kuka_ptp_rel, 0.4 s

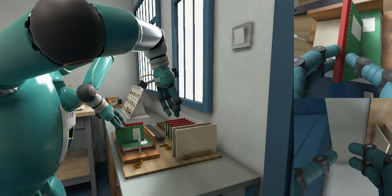R joints 84 71 -61 107 85 -88 -38, 496 -243 266, 27 0 -96, -6 100 -2, 15, tips 0 -17 145, 12 16 146, -12 16 146. L joints 123 11 -107 116 -98 89 36, 348 21 159, 55 42 -72, 11 -89 -44, 9, tips 0 12 143, 12 -12 145, -12 -16 147. Torso joints 485. Base. Camera 285 -734 392, 24 96 -15, 97 -25 -4

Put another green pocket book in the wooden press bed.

R: PTP_REL {A1 0.00, A2 -0.07, A3 -0.04, A4 -0.06, A5 -0.02, A6 -0.01, A7 0.00}
R: GRIP(15.6)
L: PTP_REL {A1 -1.95, A2 8.43, A3 2.14, A4 4.07, A5 -2.10, A6 -6.32, A7 -2.49}
L: GRIP(9.8)
L: SET_index({index_x 0.0, index_y -1.2, index_z 0.5})
